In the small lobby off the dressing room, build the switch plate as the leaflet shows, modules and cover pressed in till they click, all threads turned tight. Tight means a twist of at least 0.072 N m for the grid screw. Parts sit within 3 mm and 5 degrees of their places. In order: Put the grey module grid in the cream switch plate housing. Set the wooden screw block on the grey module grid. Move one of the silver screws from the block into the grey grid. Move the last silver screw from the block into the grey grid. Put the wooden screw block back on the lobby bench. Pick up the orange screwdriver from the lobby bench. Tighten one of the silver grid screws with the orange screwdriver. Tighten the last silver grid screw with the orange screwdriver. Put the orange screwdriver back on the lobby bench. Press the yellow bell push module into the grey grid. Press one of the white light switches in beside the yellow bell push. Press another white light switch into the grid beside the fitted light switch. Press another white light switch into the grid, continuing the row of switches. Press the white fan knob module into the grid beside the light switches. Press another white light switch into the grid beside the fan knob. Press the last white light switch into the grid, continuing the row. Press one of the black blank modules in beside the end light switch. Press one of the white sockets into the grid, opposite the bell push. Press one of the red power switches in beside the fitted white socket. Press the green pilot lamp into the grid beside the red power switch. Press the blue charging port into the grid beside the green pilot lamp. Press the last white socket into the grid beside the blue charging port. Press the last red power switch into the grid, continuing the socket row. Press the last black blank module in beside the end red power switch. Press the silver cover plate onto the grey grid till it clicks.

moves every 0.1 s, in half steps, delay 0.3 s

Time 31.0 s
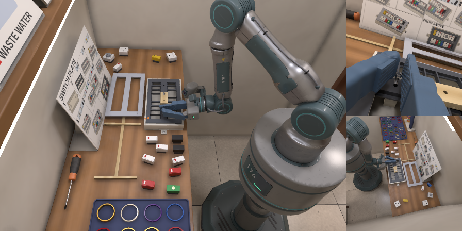C550 R491706428402518498498500600009e547601438

R502504498
R504504498
R504504500
R502504500
hold
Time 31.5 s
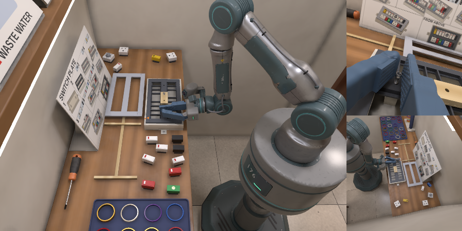C550 R491707428402518498498500600009e547602438

R502500498
hold
hold
R502496500500500500508
hold
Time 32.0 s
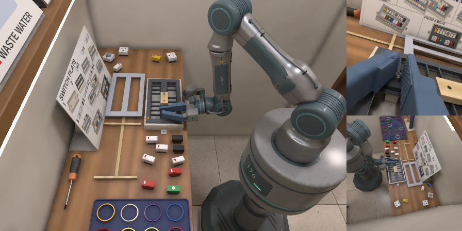C550 R491708428402517498498500600009e546603439

hold
R504498498
hold
R504496498
R502492500
R502488500
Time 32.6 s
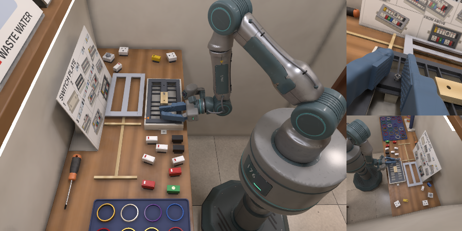C550 R491708429402517498498500600017e546603439

R502482500
R502474504
R502470514
R503472552
R501478594
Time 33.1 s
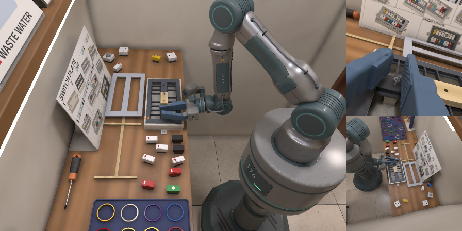C550 R491705429402518498498500600017e548600438

R501488618
R503494612
R503498582
R503496550
R501498522
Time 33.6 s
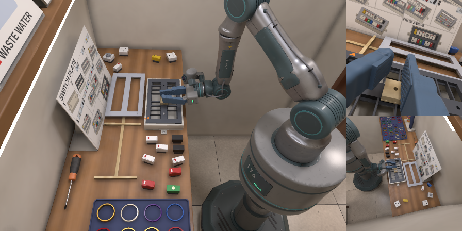C550 R491701451402517497497500600017e561596447

R502496506
hold
hold
R502502494
R502508488
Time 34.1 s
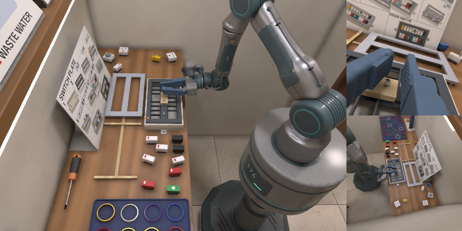C550 R490701458402518497497500600017e564596449

R502512486
R502514490
R502514494
R502510496
R502504496
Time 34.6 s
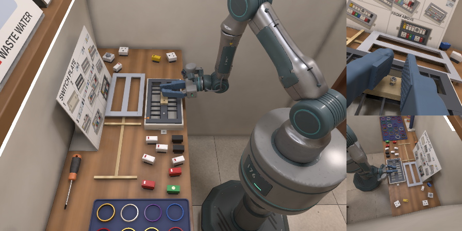C550 R490704456402518498498500600017e562599449

R502500496
hold
R502496498
R502496498500500500496
hold
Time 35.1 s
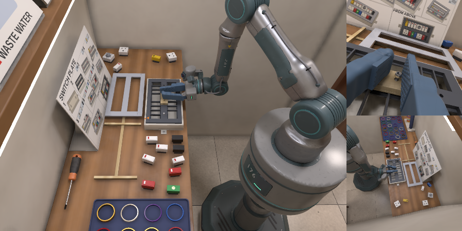C550 R490706456402518498498500600017e561600450

hold
hold
R504496500500500500496
hold
hold
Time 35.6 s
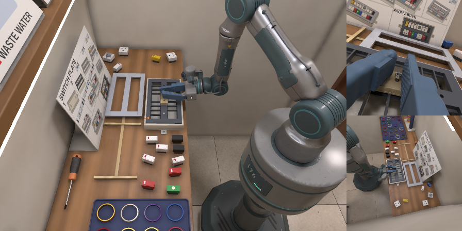C550 R490706455402518498498500600013e561600450

R502498498
R502496498
R502492498
R502486500
R502482500
R502480514
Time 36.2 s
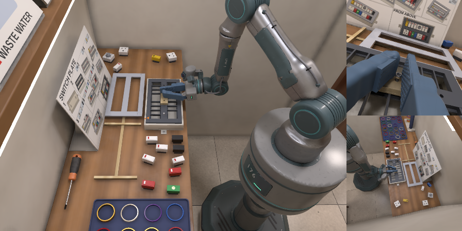C550 R490705455402518498498500600009e561600449

R502486538
R501494556
R503502560
R501506552
R501508542
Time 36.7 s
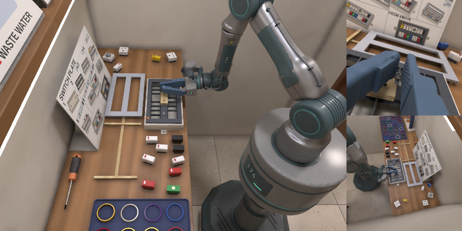C550 R490702462402518498498500600009e564598451

R501508530
R504506520
R504502510
R502498504
hold
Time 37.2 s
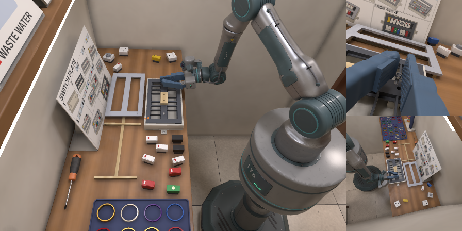C550 R490705473402518497497500600009e567602455

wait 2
R502500498
hold
R500500498
R500500498
R500502498
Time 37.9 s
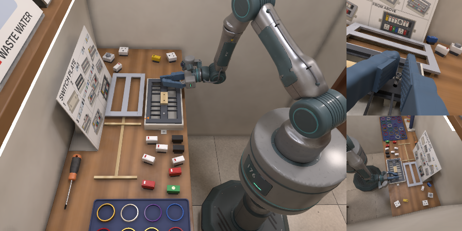C550 R490705473402518498498500600009e567602455

R502502500
R502504500
R504506500
R504506498
R502504498
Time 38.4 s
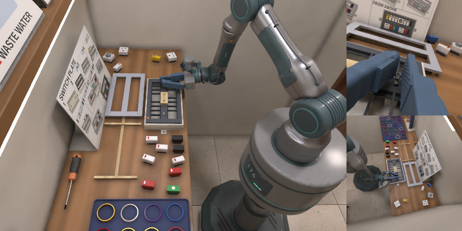C550 R489706473402518498498500600009e567603456

hold
hold
hold
R504498500500500502508
hold
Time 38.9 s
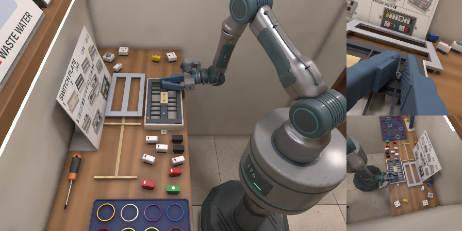C550 R489708473402518498498500600009e566605456

hold
hold
hold
hold
R502496498
R502494500
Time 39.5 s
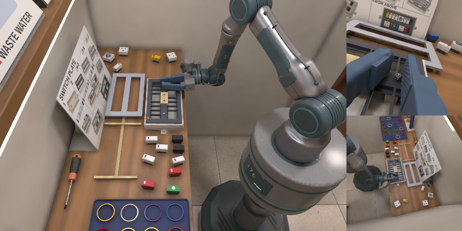C550 R489708474401517498498500600017e566605456

R502490500
R502484500
R502478498500498498500
R502476496500494494500
R500478486504478482504
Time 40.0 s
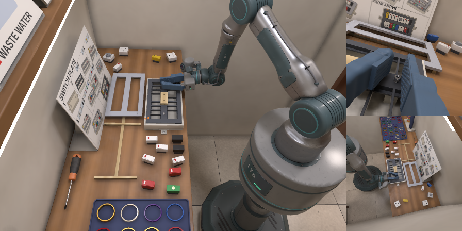C550 R489707474401517498498500600017e567604456

R501482470509456464500
R503490460516440448508
R503498456520434441500
R507504458533432444504
R509506460539432449500
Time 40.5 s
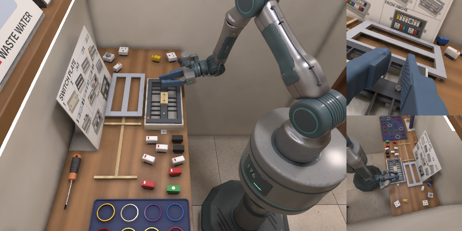C550 R489702469409535478476498597024e570592450

R508504462546434452505
R509504463550434457500
R506502465554434465504
R506502468559434473500
R503500470560436481503
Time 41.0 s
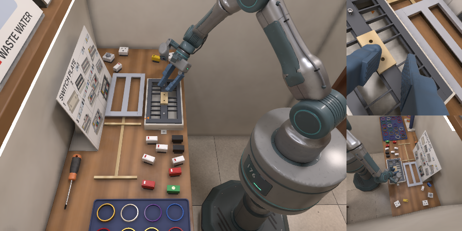C550 R490704459457579457424494564034e562584436

R501498472555440488500
R500498478545452493500
R500498484532468497500
R500498490518482500500
hold
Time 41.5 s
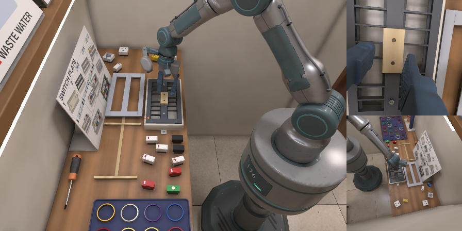C550 R491705451490599489401491509041e555576418

hold
hold
R502502498
R502510496
R502518496
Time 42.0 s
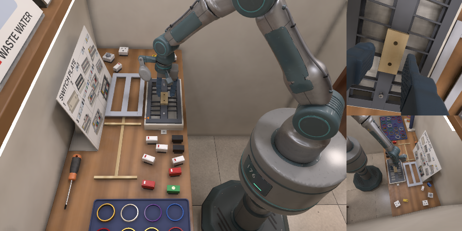C550 R490705450491600500400491497041e555575415

R502520498
R502520500
R504516500
R504512498
R504506498500500502486
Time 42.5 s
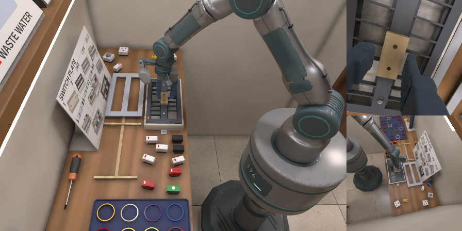C550 R490709449491600500400491497041e553577416

hold
hold
hold
hold
R504486498500502500495
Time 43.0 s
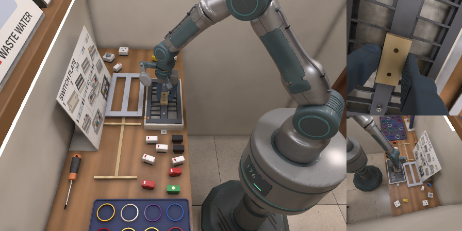C550 R490712449490600499401490497031e552578417

R504476506500504500500
R506470536500522500500
R509472572500544500500
R511482598500560500500
R511492609502566500500
R511498614502570500500
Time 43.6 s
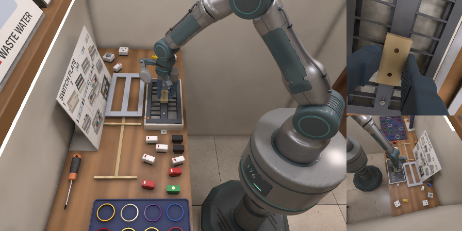C550 R491708454491600500401491508031e555577419

R512496615502570499500
R511498613502570499500
R513500613503570501500
R512510611503572500500
R513520608503572500500
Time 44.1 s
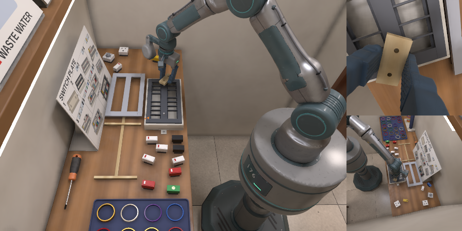C550 R493707484493600505424492564031e555586432

R512540600503570499500
R510554587502564501500
R509560557502546501500
R506552530504526501500
R501532510504510500500
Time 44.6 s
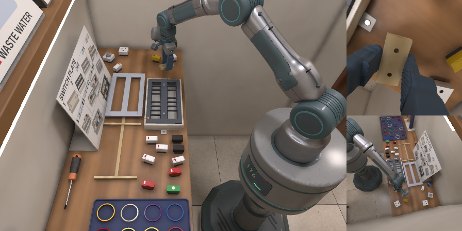C550 R495713512498600508478492597031e554605447

R500516500
hold
hold
hold
R502500498
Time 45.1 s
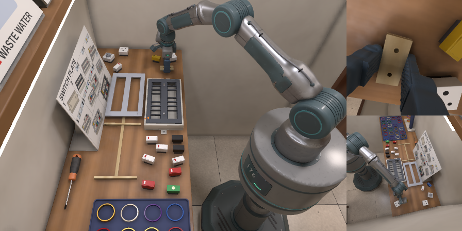C550 R496723518500600509495491599031e552613450

R502502498
hold
hold
R502500498
R502498498500500500512
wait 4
R504494500
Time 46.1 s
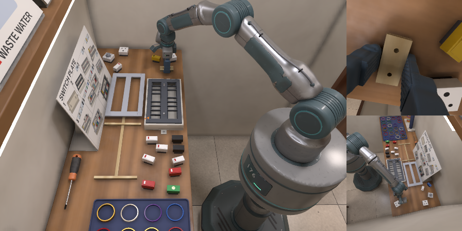C550 R496723518499600509495491599043e552613450

R504492502
R502480502
R502470498
R502466496
R499464490
R487448469
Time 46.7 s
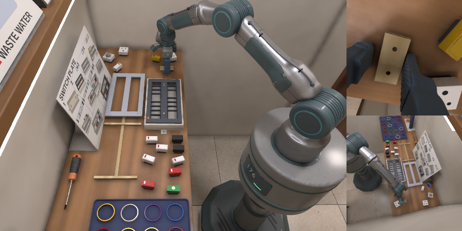C550 R496721519499600509495491599043e553611450

R473428442
R460414421
R457414410500494500500
R456426404498478502500
R458440401496458502500
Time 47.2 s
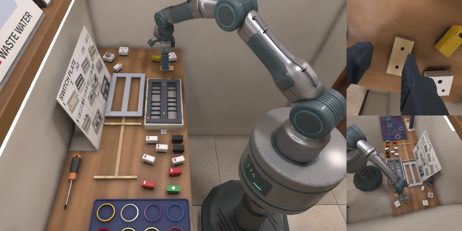C550 R492708510499600510495490599043e552599441

R462460403494436501500
R467476406493422502500
R472488410490412503500
R474494412490406501500
R476498415490404500500
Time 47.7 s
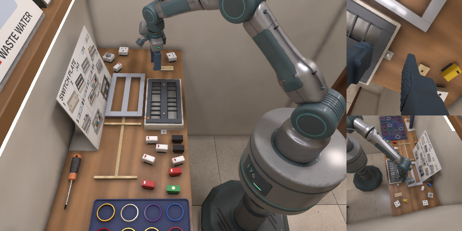C550 R480693485495600507461492592043e551586427

R476498414492404500500
R478498415492404498500
R478496414492406497500
R477498415491406496500
R478498415492406494500
